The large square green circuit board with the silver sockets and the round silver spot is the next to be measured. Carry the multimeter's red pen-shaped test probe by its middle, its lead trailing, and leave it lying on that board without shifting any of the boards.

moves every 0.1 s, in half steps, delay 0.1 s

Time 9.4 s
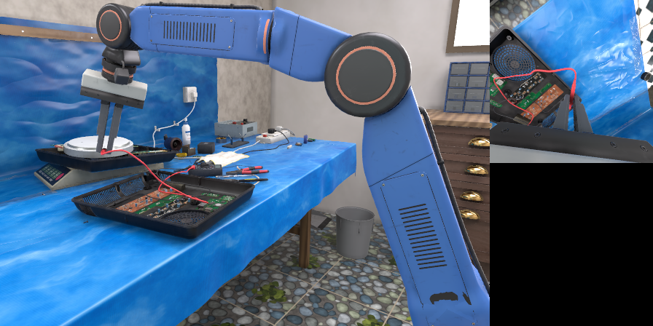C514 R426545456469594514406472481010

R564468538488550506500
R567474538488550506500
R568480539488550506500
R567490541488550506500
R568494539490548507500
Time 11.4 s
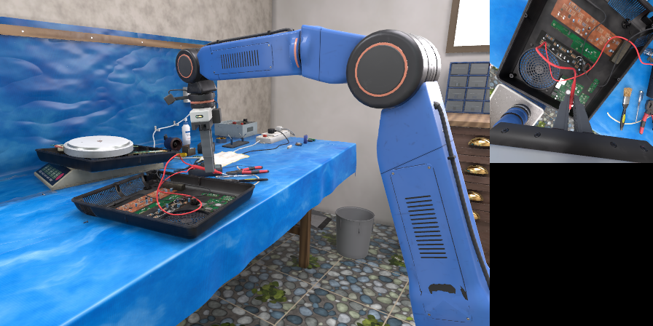C514 R482571488513599501511497599010

R512568501498532486500
R510560500500518493500
R506546499501506498500
R501528498
R500514497
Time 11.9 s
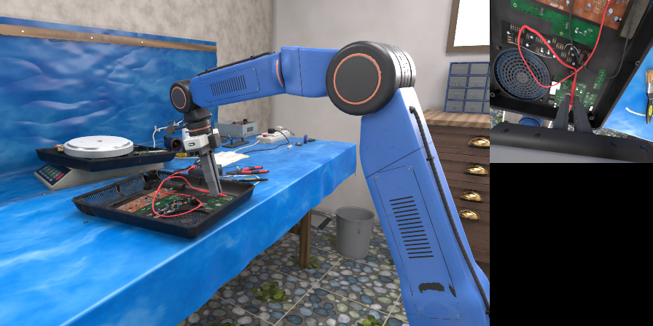C514 R485588489522598497530496595010

hold
hold
hold
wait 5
R501500498
R501504498498500499500
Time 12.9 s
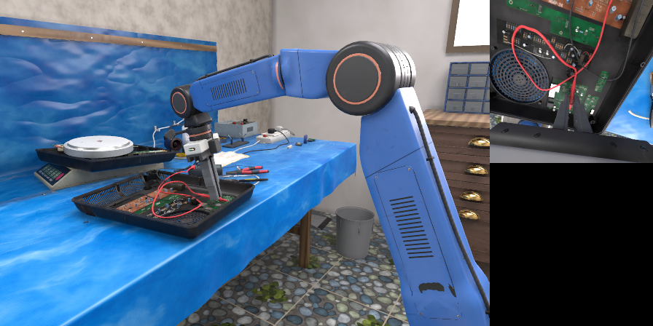C514 R485589489521598497530496595010

R501504498
R501502498500500500518
hold
hold
hold
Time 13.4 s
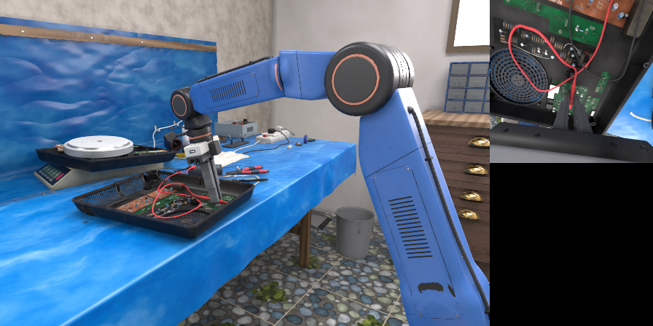C514 R485591489522598496530497595023

R501494498
R501484498
R500472497500500503500
R501456496504500508500
R501440496509500514509
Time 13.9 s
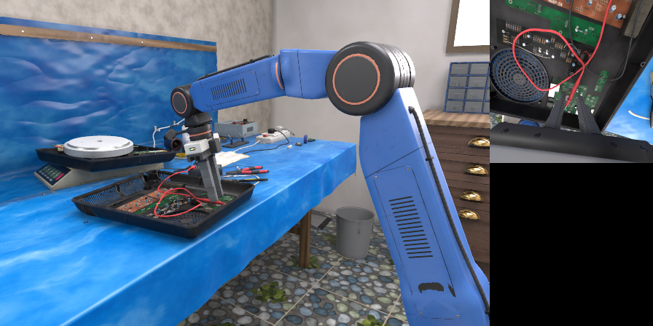C514 R485587489520598497530497595028

R502430494515498524500
R504426491518496529520
R507422488519496532500
R509426484517498531520
R512432481517498528500
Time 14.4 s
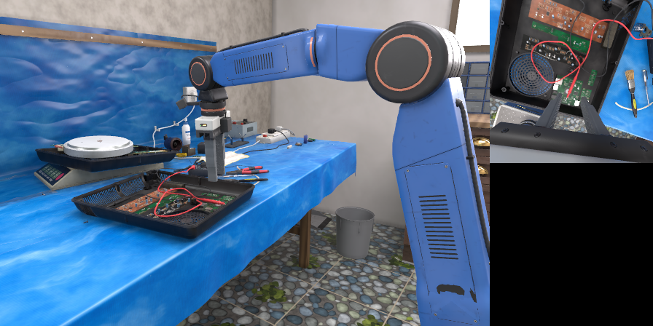C514 R486569487496599511529491595055

R513444482515498524500
R511460486511498518500
R506474492507498510500
R502486494504500505500
hold
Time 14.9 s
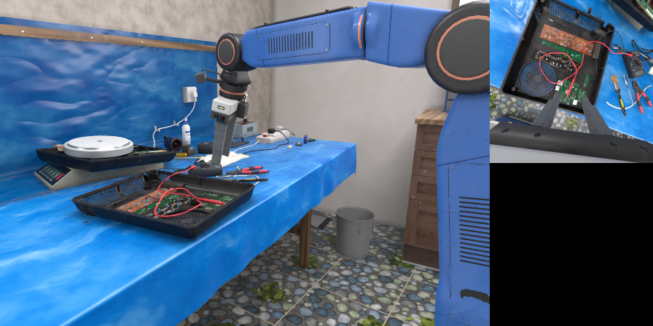C514 R488558484480596520530486594055

hold
hold
hold
hold
hold
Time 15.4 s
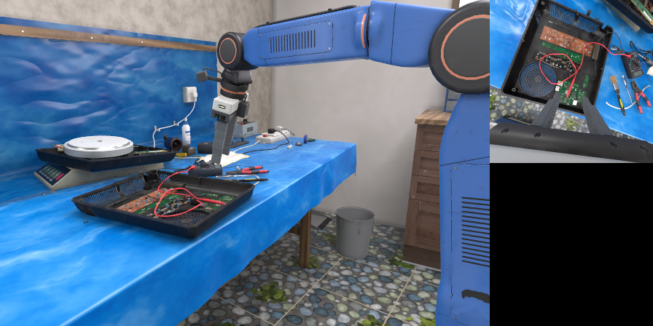C514 R488558484479596520530486594055

hold
hold
hold
hold
